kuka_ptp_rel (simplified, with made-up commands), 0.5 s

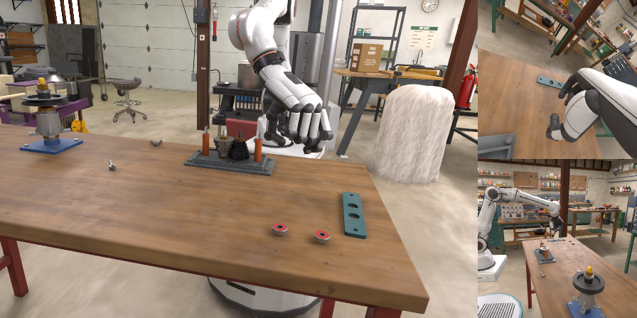R joints -12 15 93 18 72 -103, 594 240 105, 2 -2 -100, 20 98 -1, 28, tips 23 32 155, 23 101 157, 9 62 106, -14 58 94, -30 56 84. Torso joints 357. Base. Camera 1264 430 334, -84 -41 -35, -46 89 5

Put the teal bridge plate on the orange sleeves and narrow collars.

PTP_REL {A1 -8.32, A2 16.17, A3 -18.58, A4 -3.46, A5 8.10, A6 -5.77}
GRIP(28.8)
